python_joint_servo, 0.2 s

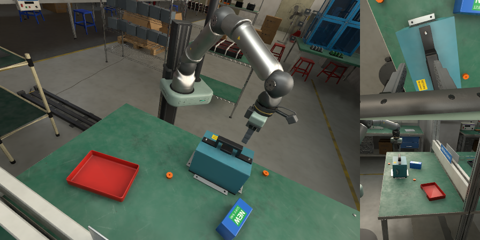R joints 3 34 5 76 -3 70 -30, 637 -1 241, 0 0 -100, 53 -85 0, 48. Torso joints 511. Base. Camera 949 -491 662, -67 39 -63, 37 91 17
arm.servo_j([0.051, 0.601, 0.080, 1.325, -0.048, 1.213, -0.531])
arm.gripper.move(0.048)
torso.move(0.511)
base.move(0.000, 0.000, 0.000)

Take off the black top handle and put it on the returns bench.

arm.servo_j([0.130, 0.557, 0.101, 1.359, -0.056, 1.223, -0.709])
